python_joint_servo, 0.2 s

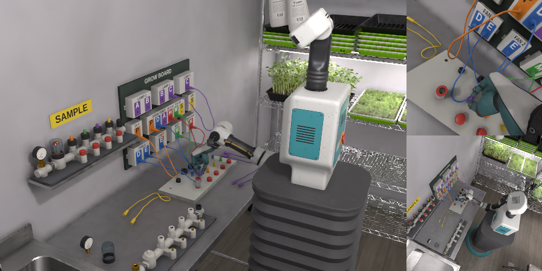R joints 14 6 96 13 -77 -1, 504 -239 53, -7 10 -99, 100 7 -7, 0, tips 15 36 124, 16 58 125, 7 45 63, -10 42 56, -22 42 51. Torso joints 457. Base. Camera -262 1279 975, 41 -82 -40, -90 -44 0
arm.servo_j([0.236, 0.107, 1.678, 0.226, -1.336, -0.010])
arm.gripper.move(0.000)
arm.move_thumb(0.015, 0.036, 0.124)
arm.move_index(0.016, 0.058, 0.125)
arm.move_middle(0.007, 0.045, 0.063)
arm.move_ring(-0.010, 0.042, 0.056)
arm.move_little(-0.022, 0.042, 0.051)
torso.move(0.457)
base.move(0.000, 0.000, 0.000)

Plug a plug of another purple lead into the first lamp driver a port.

arm.servo_j([0.229, 0.112, 1.665, 0.232, -1.317, -0.013])
arm.move_thumb(0.016, 0.045, 0.121)
arm.move_index(0.017, 0.051, 0.123)
arm.move_ring(-0.011, 0.043, 0.056)
arm.move_little(-0.021, 0.041, 0.051)
